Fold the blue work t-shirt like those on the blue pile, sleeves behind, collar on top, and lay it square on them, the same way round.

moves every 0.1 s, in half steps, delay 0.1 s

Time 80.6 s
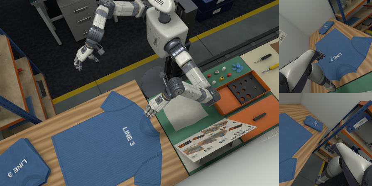C564 R414745420500600500412500453096t515488623i521606624m504606625r487607622l472604602e438725510 L511767360500600500588500547096t515512623i521394624m504394625r487393622l472396602e593774379

hold
E509500
E531499
E564497
E598495
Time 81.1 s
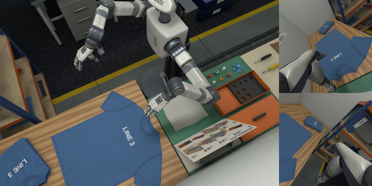C564 R414745420500600500412500453096t515488623i521606624m504606625r487607622l472604602e438725510 L511767360500600500588500547096t515512623i521394624m504394625r487393622l472396602e593774379

E626494
E644493
E649493
E640494
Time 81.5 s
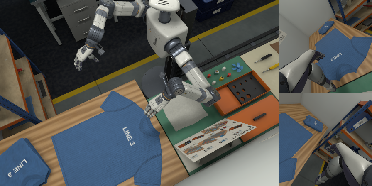C564 R414745420500600500412500453096t515488623i521606624m504606625r487607622l472604602e438725510 L511767360500600500588500547096t515512623i521394624m504394625r487393622l472396602e593774379

E620495
E588496
hold
hold
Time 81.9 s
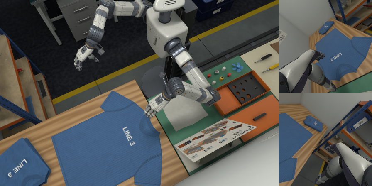C564 R414745420500600500412500453096t515488623i521606624m504606625r487607622l472604602e438725510 L511767360500600500588500547096t515512623i521394624m504394625r487393622l472396602e593774379

hold
hold
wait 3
B500500501
B500500508
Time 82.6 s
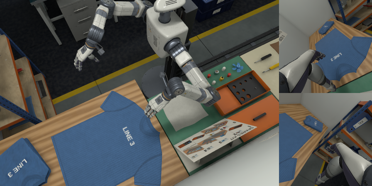C564 R414745420500600500412500453096t515488623i521606624m504606625r487607622l472604602e438725510 L511767360500600500588500547096t515512623i521394624m504394625r487393622l472396602e593774379

B500500518
B500500531
B500500542
B500500553
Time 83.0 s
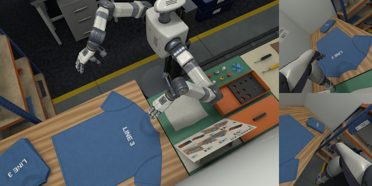C564 R420745412500600500415500447096t515488623i521606624m504606625r487607622l472604602e438725502 L521767358500600500585500553096t515512623i521394624m504394625r487393622l472396602e604774383

B500500561
B500500569
B500500575
B500500579
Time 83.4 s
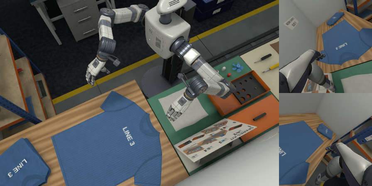C564 R437745394500600500424500435096t515488623i521606624m504606625r487607622l472604602e440725488 L545767357500600500576500565096t515512623i521394624m504394625r487393622l472396602e621774393

B500500582
B500500581
B500500580
B500500577
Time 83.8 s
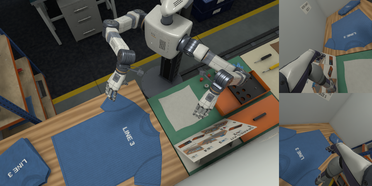C564 R467745373500600500441500419096t515488623i521606624m504606625r487607622l472604602e448725465 L581767362500600500558500581096t515512623i521394624m504394625r487393622l472396602e646774415

B500500572
B500500566
B500500557
B500500547
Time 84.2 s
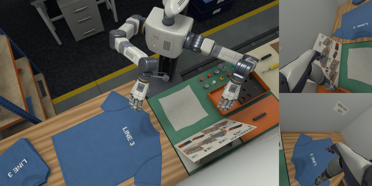C564 R498745361500600500460500408096t515488623i521606624m504606625r487607622l472604602e460725447 L611767374500600500540500592096t515512623i521394624m504394625r487393622l472396602e663774439

B500500536
B500500525
B500500514
hold
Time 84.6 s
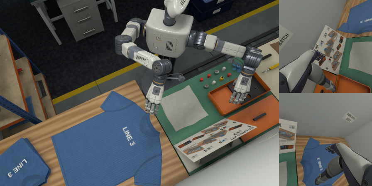C564 R515745357500600500470500405096t515488623i521606624m504606625r487607622l472604602e468725438 L626767383500600500530500596096t515512623i521394624m504394625r487393622l472396602e671774454

hold
hold
hold
hold
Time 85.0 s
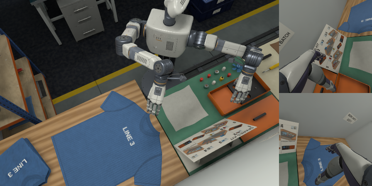C564 R516745357500600500471500404096t515488623i521606624m504606625r487607622l472604602e468725437 L627767383500600500529500596096t515512623i521394624m504394625r487393622l472396602e671774454

R500498500
R500490500e500490500 L500490500e500490500
R500476500e500474500 L500474500e500476500
R500458500e500460500 L500458500e500458500
